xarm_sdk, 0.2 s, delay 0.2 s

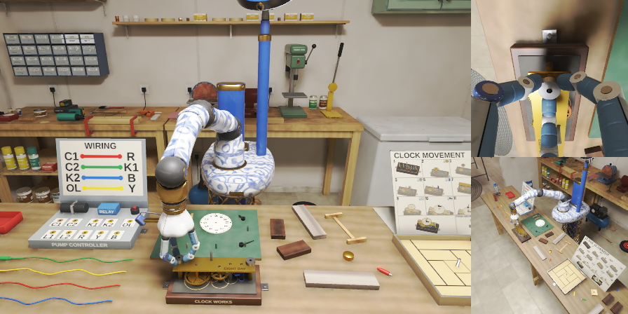R 682 -104 102, 1 0 -100, -87 50 -1, 20, tips 0 -18 146, 15 9 146, -16 9 146. Base. Camera 1315 72 651, -93 -3 -38, -3 100 0
arm.set_servo_cartesian([681.8, -103.8, 102.2, -179.6, -0.1, -119.8])
arm.set_gripper_position(118)
arm.move_thumb(0.0, -17.6, 146.1)
arm.move_index(15.1, 8.9, 145.7)
arm.move_middle(-16.2, 8.7, 145.8)
base.move(0.0, 0.0, 0.0)

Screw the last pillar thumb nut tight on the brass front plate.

arm.set_servo_cartesian([681.3, -104.8, 99.2, -179.5, -0.1, -123.3])
arm.set_gripper_position(29)
arm.move_thumb(0.0, -8.7, 142.6)
arm.move_index(6.8, 2.6, 141.6)
arm.move_middle(-4.5, 3.5, 139.9)
base.move(0.1, -0.1, 0.0)
